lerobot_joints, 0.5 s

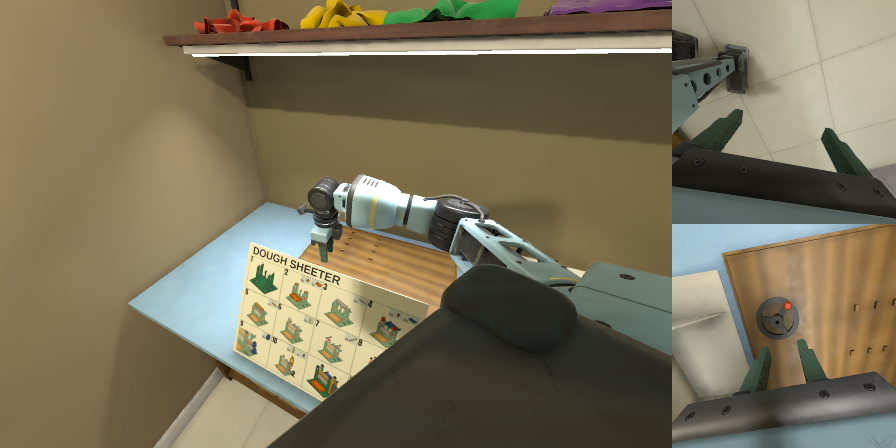R joints 82 44 -74 79 76 -91 -2, 535 -314 961, 0 0 -100, 59 -81 0, 37. L joints -5 15 -28 35 -157 16 -171, 14 324 417, -1 0 -100, 2 100 0, 110. Torso joints 507. Base. Camera 100 -49 1447, 67 -46 -59, -57 -82 0
{"right_j1.pos": 81.8, "right_j2.pos": 43.6, "right_j3.pos": -74.2, "right_j4.pos": 79.4, "right_j5.pos": 76.3, "right_j6.pos": -90.5, "right_j7.pos": -2.0, "right_grip.pos": 34, "left_j1.pos": -4.5, "left_j2.pos": 15.1, "left_j3.pos": -28.5, "left_j4.pos": 35.1, "left_j5.pos": -157.5, "left_j6.pos": 16.4, "left_j7.pos": -171.2, "left_grip.pos": 100, "t1.pos": 506.8, "forward.pos": 0.0, "left.pos": 0.0, "turn_left.pos": 0.0}

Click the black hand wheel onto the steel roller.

{"right_j1.pos": 80.8, "right_j2.pos": 42.3, "right_j3.pos": -74.4, "right_j4.pos": 78.2, "right_j5.pos": 75.5, "right_j6.pos": -89.4, "right_j7.pos": -1.9, "right_grip.pos": 34, "left_j1.pos": -4.5, "left_j2.pos": 15.1, "left_j3.pos": -28.5, "left_j4.pos": 35.1, "left_j5.pos": -157.5, "left_j6.pos": 16.4, "left_j7.pos": -171.2, "left_grip.pos": 100, "t1.pos": 506.7, "forward.pos": 0.0, "left.pos": 0.0, "turn_left.pos": 0.0}
